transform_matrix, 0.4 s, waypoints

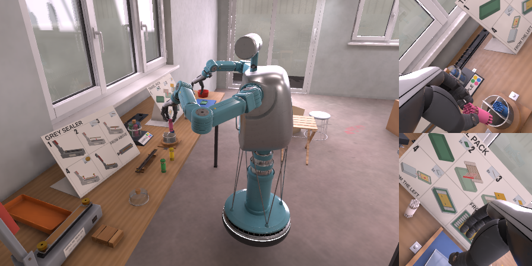R 511 -322 163, 0 0 -100, 100 8 0, 40, tips 15 19 124, 21 74 125, 5 74 125. L 520 212 168, 0 0 -100, -96 28 0, 18, tips 15 -30 124, 21 -63 125, 4 -64 126. Base. Camera 8 1497 741, 23 -87 -43, -97 -26 -1
right matrix: -0.076 0.997 0.001 0.511 0.997 0.076 0.001 -0.322 0.001 0.001 -1.000 0.163; gripper: 0.040; thumb: 0.015 0.019 0.124; index: 0.021 0.074 0.125; middle: 0.005 0.074 0.125
left matrix: -0.280 -0.960 0.003 0.520 -0.960 0.280 -0.003 0.212 0.002 -0.003 -1.000 0.168; gripper: 0.018; thumb: 0.015 -0.030 0.124; index: 0.021 -0.063 0.125; middle: 0.004 -0.064 0.126
base: 0.000 0.000 0.000

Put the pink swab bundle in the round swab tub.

right matrix: -0.076 0.997 0.002 0.511 0.997 0.076 0.000 -0.322 0.000 0.002 -1.000 0.163; thumb: 0.015 0.020 0.124
left matrix: -0.274 -0.962 0.012 0.526 -0.962 0.274 0.001 0.204 -0.004 -0.011 -1.000 0.142; gripper: 0.003; thumb: 0.015 -0.037 0.122; index: 0.021 -0.058 0.124; middle: 0.004 -0.061 0.124
